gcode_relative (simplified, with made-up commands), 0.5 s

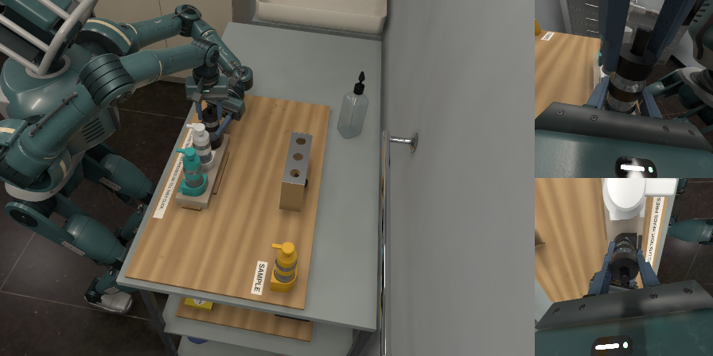R 383 119 155, 0 0 -100, -98 -22 0, 44. L 380 116 98, -28 -93 -24, -96 29 0, 48. Base. Camera 681 -761 1004, -9 63 -78, 98 18 3

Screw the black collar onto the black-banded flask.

T1 G91 G1 X-0.9 Y-0.3 Z8.8 A-0.2 B0.2 C1.2 S60.1
T2 G91 G1 X1.6 Y7.2 Z1.9 A0.0 B0.2 C-1.5 S66.6
